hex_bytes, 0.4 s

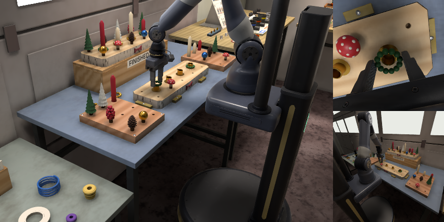R -22 599 1316, 0 100 0, -51 0 -86, 49. Base. Camera 680, 2 49 87, 100 -4 0

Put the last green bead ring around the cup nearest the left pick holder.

8008008B2800800800A56800800800
